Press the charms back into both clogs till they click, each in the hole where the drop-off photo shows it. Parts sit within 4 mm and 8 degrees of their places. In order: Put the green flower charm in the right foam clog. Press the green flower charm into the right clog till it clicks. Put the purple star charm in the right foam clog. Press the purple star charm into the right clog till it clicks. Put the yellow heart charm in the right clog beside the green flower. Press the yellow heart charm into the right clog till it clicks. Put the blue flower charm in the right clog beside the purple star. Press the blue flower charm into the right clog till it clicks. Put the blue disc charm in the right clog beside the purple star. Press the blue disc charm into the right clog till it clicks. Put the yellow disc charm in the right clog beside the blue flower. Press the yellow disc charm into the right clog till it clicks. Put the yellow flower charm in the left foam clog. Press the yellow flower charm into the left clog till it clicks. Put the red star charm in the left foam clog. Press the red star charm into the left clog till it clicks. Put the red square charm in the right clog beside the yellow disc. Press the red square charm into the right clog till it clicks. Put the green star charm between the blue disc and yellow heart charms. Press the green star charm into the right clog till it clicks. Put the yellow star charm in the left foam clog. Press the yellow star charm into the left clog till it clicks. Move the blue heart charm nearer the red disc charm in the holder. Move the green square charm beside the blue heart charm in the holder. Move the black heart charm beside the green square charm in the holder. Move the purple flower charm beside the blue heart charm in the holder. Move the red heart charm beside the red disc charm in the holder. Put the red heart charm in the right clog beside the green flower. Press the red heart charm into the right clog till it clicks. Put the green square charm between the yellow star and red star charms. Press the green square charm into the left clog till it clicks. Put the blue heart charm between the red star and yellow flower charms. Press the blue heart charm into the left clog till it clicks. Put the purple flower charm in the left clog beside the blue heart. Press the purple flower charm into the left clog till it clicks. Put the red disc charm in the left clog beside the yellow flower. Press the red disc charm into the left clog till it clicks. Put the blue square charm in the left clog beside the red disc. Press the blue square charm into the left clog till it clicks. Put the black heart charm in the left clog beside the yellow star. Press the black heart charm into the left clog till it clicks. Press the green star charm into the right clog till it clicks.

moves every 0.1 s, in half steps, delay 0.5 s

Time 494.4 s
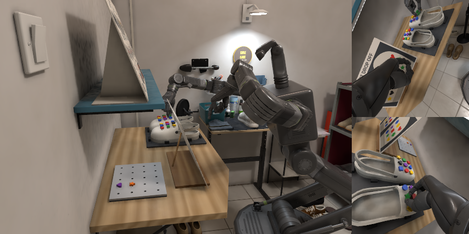C517 R488605594496600494455493411000t517537624i516557625m507545563r490543556l478542551e567574650 L551584515510598481591483463000t532422594i529390622m505460564r490462559l478462554e567552438

hold
Rt503527488i506471485r500500499
Rt502522491i504476489
Rt502518493i504480491
Rt501515495i503482493
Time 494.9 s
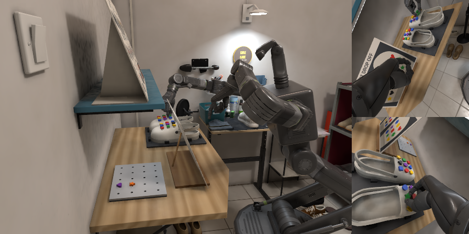C517 R488605594496600494455493411000t517537624i516557625m507545563r490543556l478542551e567574650 L551584515510598481591483463000t532422594i529390622m505460564r490462559l478462554e567552438

Rt501513496i502484494
Rt501512497i502485495
Rt501511497i502486495
R501514504t501509497i502489496
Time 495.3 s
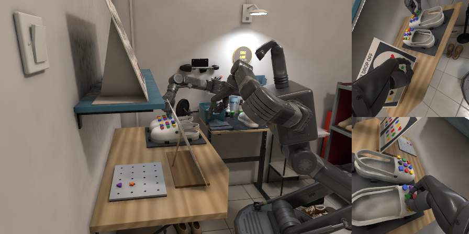C517 R488605594496600494455493411000t517537624i516557626m507545563r490543556l478542551e567574650 L551584515510598481591483463000t532422594i529390622m505460564r490462559l478462554e567552438

R501508504t501507498i502490497
R501502504t500506498i501491497
R503494503
R503494501t500505498i501492497m500500501r500500501
R503494501l501500501
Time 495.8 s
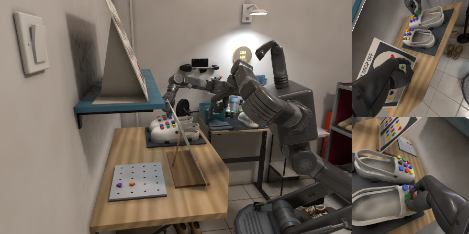C517 R488605594496600494455493411000t516536624i516558626m507545563r490543556l478542551e567575650 L551584515510598481591483463000t532422594i529390622m505460564r490462559l478462554e567552438

Rt500504499i501495498m500499502r500499502l501499502
Ri501495499m500499503r500499502l501499502
Rm500499503r500499503l500499502
Rt500504499
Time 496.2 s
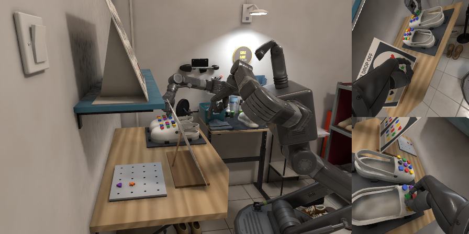C517 R488605594497600495455494411001t517535624i516558626m507545563r490543556l478542551e567574650 L550584515510598481591483463000t532422594i529390622m505460564r490462559l478462554e567552438

hold
Rt500503500i500496499m500500501
Rt500501500i500499500m499500500
Rt500499500i500501500m500500499r500500499
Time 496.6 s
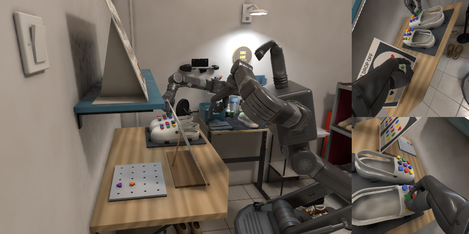C517 R488604594497600495455494411002t516535624i516558625m507544565r490542558l479541553e567574650 L551584515510598480591483463000t532422594i529390622m505460564r490462559l478462554e568552438

Ri500501500m500500499
Rt500498500i500502500
Rt500497500i500503500
hold
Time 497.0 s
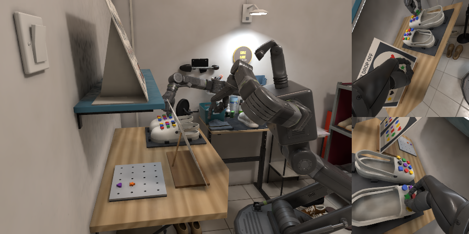C517 R488604595497600495455494411002t516535625i516558626m507544567r490542560l478540554e567574650 L551584515510598480591483463000t532422594i529390622m505460564r490462559l478462554e568552438

Rt500497500
hold
hold
Rt501498500
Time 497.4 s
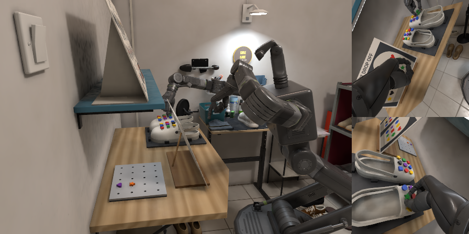C517 R488604595497600495455494411004t516533624i516560626m507544566r490542559l478540554e567574650 L550584515510598480591483463000t532422594i529390622m505460564r490462559l478462554e568552438

R502494499
R502486499
R502474499t500501500m500500501r500500501l500500501e498482494
R503468501t499502500m500500502r500500502l501499502
R503466501l501498503
R504472499t498501500m500500502r500500502l501499503 L502500499
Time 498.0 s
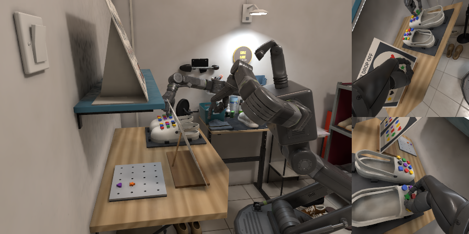C517 R488604594497600495455494411008t517530624i516562626m507544566r490542559l478540554e567574650 L550584515510598480591483463000t532422594i529390622m505460564r490462559l478462554e568552438

R502482499i499500499m500500502r500500502l500499502
R502492499m500500502l500500502
Rm500500502r500500502
Rm500500502
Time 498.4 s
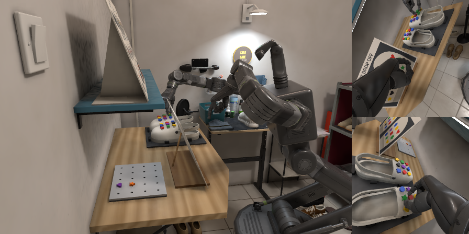C517 R488599595497600495455494411007t516531624i516562626m507544568r490542561l479539556e567570649 L551584515510598480591483463000t532422594i529390622m505460564r490462559l478462554e568552438

Rm499500502r500500502l500500501
Rm499500502
Rm500500502r500499501
Rm500500502
Rm500500502r500499501
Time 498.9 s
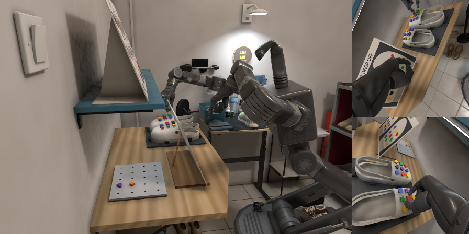C517 R488597594497600495455494411007t515531624i515562625m506544572r490542564l478539559e567569649 L550584515510598480591483463000t532422594i529390622m505460564r490462559l478462554e568552438

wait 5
Rt500499501i500502501
Rt500490502i499512502
Rt500475502i499528502
Rt500464499i500536498
Rt501467497i501530496
Rt500479496
hold
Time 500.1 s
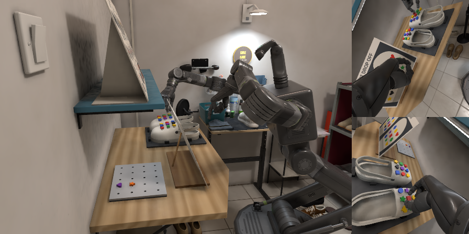C517 R488597594497600495455494411011t515529625i515566626m506544574r490540566l478539559e567569649 L550584515510598480591483463000t532422594i529390622m505460564r490462559l478462554e568552438

Rt500497499
hold
hold
R501498497t500505501i500494501
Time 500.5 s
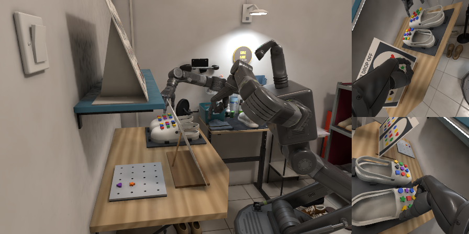C517 R488597594497600495455494411068t515491624i515604624m506544574r490540566l478539559e567569649 L550584515510598480591483463000t532422594i529390622m505460564r490462559l478462554e568552438

Rt500512502i500489502
R501500496t500515501i500485499
R501500496t500513496i500486493
R503500495t500510491i500488487
R501498496t500511484i500489485
R501498496t501510486i501490489
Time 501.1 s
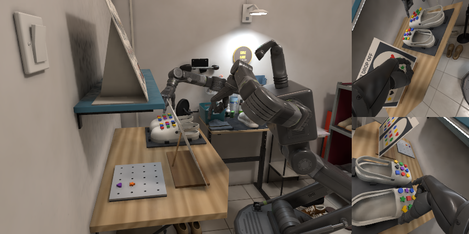C517 R488597594497600495455494411070t515489623i515604624m506544574r490540566l478539559e567569649 L550584515510598480591483463000t532422594i529390622m505460564r490462559l478462554e568552438

R501498496t501512491i501490495
R503498495t501511496i501491499
R503500495t501509499i501495500
R501500496t500502499i500497500
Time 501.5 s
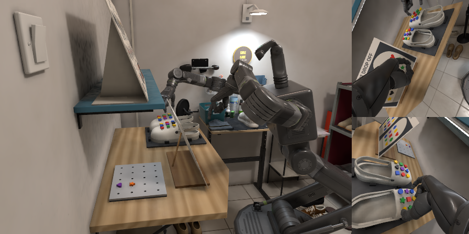C517 R488598593497600495455494411040t516508619i516582615m506544574r490540566l478539559e566570648 L550585515510598480591483463000t532422594i529390622m505460564r490462559l478462554e568552438

R501500496
R500498494499502503500t500499500
hold
R501498496t500502500i501497499m500500498r500500499l501501499
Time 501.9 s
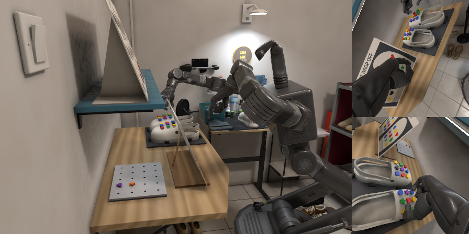C517 R488598592497600495455494411022t517521607i517571608m506544574r490540566l478539559e566570647 L550584515510598480591483463000t532422594i529390622m505460564r490462559l478462554e568552438

R501498496i500499500m500499500r499500500l501500500
R501500496i500498499m500499500
R501500496t500502500i499501500m500500501r500500501l500500501
R503500495i500501500
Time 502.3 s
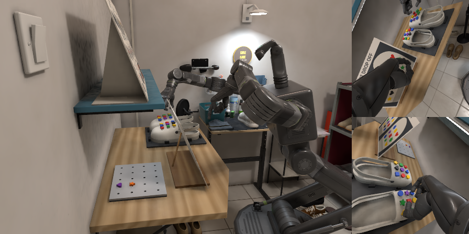C517 R488598591496600494455493411018t517523606i517568608m506544574r490540566l478539559e566570647 L550585515510598480591483463000t532422594i529390622m505460564r490462559l478462554e568552438

R503498495
R503498495
R501500496
R501506497
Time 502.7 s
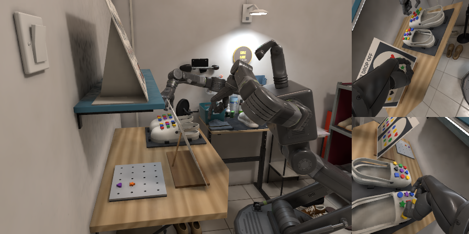C517 R487598590496600494454493411015t517525606i517567607m506543574r490540566l479539559e566570647 L550584515510598480591483463000t532422594i529390622m505460564r490462559l478462554e568552438

R502514499
R502516499
R502516499
hold
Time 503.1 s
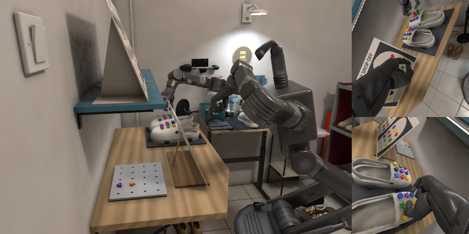C517 R487598589496600494454493411014t517527606i517568607m506543574r490540566l479539560e565570646 L550584515510598480591483463000t532422594i529390622m505460564r490462559l478462554e568552438

hold
hold
hold
hold
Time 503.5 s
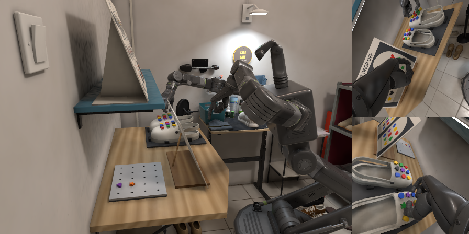C517 R487601589496600494454493411014t517527606i517568607m506543574r490540566l479539560e565572647 L550585515510598480591483463000t532422594i529390622m505460564r490462559l478462554e568552438

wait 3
R503504501
R503510501
R503512501
R502510499
R502510499
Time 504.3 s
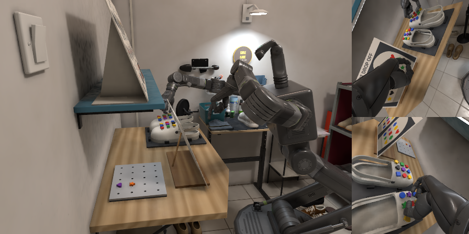C517 R487602589496600494454493411014t517527606i517568607m506543574r490540566l479539560e566572647 L550585515510598480591483463000t532422594i529390622m505460564r490462559l478462554e568552438

R503514501
R503526501e501508502
R503542501
R500542500t501499502
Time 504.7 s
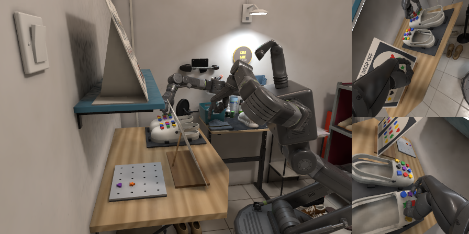C517 R487605589496600494454493411014t517527606i517568607m506543574r490540566l479539560e566574647 L550585515510598480591483463000t532422594i529390622m505460564r490462559l478462554e568552438

hold
Rt502497504
Rt502496505
Rt502496506
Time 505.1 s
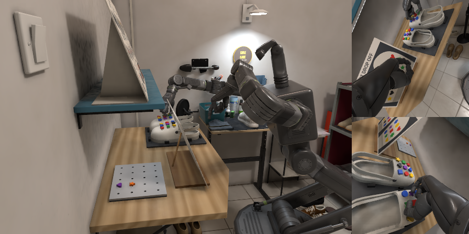C517 R487606589495600494454493411013t516528604i517568607m506543574r490540566l479539560e566574648 L551584515510598480591483463000t532422594i529390622m505460564r490462559l478462554e568552438

R499522496t500487508i499506500
R499500496t498482508i498510500
R500474500t498480507i499509500
R502452506
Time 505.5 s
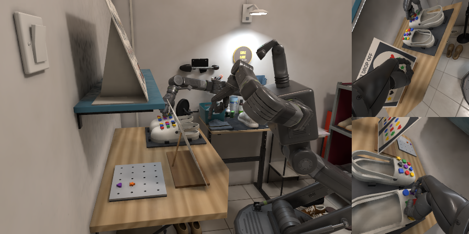C517 R488607590495600495454493411012t517529601i517568607m506543574r490540566l479539560e566574647 L551585515510598480591483463000t532422594i529390622m505460564r490462559l478462554e567552438

R508424512t499490501
R513404515t501503499e503452495
R512406519t501507498e505450494
R508418518t501507498
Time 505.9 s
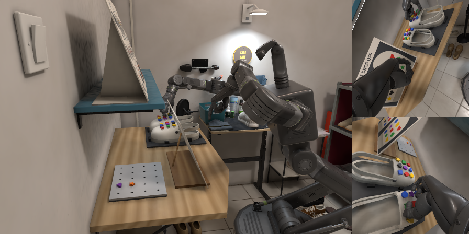C517 R487606588496600495455494411023t516521607i516575608m506543574r490540566l479539560e565574647 L550585514510598481591483463000t532422594i529390622m505460564r490462559l478462554e568552438

R507436515
R506450513t500502499
R505468509
R504482505
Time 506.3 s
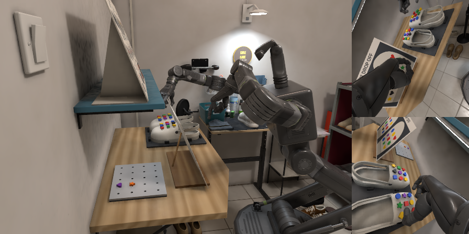C517 R488589592496600494454493411034t516512608i516578607m506543574r490540566l479539560e566565646 L551584515510598480591483463000t532422594i529390622m505460564r490462559l478462554e568552438

hold
hold
hold
hold
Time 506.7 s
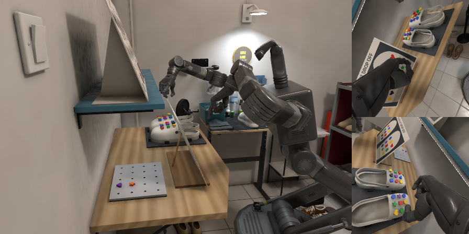C517 R489579594496600494454493411030t516516607i516578607m506543574r490540566l479539560e566561645 L550584515510598481591483463000t532422594i529390622m505460564r490462559l478462554e568552438

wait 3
Lt500502503m500500501
Lt499515516i498501501m500502513r500501504l501501501
Lt494545531i495502502m500490540r500502526l502505514
Lt488571528i493503502m499459556r498480555l500495540
Lt485574513i495504502m499435546r497438557l495461552
Lt488550499m499444521r498435535l492429531
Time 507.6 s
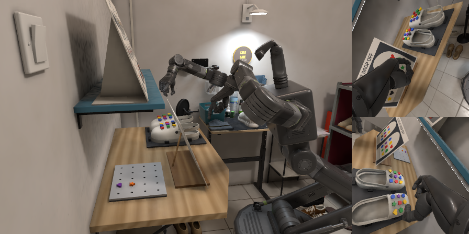C517 R489578594496600494454493411029t516516607i516578607m506543574r490540566l479539560e566560645 L550584515510598480591483463000t532422594i529390622m505460564r490462559l478462554e568552438

Ll495443509
Lm500490499r500480498l497472495
Lr500490498l500491496
Ll500495497
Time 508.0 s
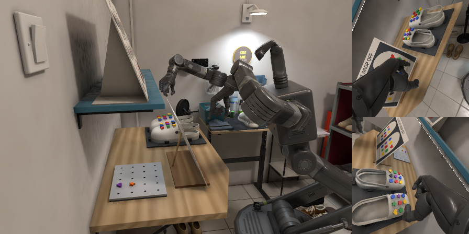C517 R489578594496600494454493411029t516516607i516578607m506543574r490540566l479539560e566560645 L550584515510598480591483463064t522488628i522393624m505425623r488444615l478457596e568552438

hold
hold
hold
hold
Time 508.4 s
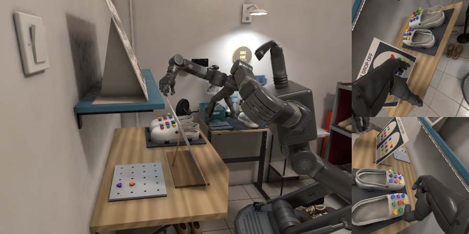C517 R489578594496600494454493411029t516516607i516578607m506543574r490540566l479539560e566560645 L550584515510598480591483463096t516512623i522395624m504394626r488395622l473401605e568552438

hold
hold
hold
hold
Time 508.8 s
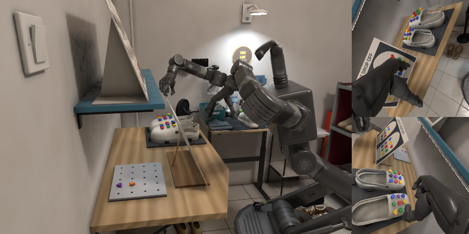C517 R489578594496600494454493411029t516516607i516578607m506543574r490540566l479539560e566560645 L550584515510598480591483463096t515512623i522395624m504394626r488393621l472398603e568552438

hold
hold
hold
hold
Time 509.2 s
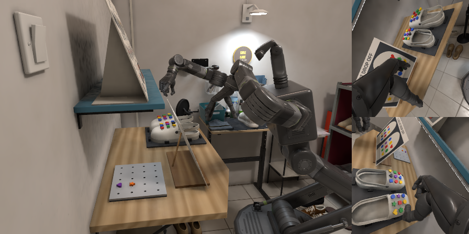C517 R489578594496600494454493411029t516516607i516578607m506543574r490540566l479539560e566560645 L550584515510598480591483463096t515512623i522395624m504394626r488393621l473398603e568552438

done
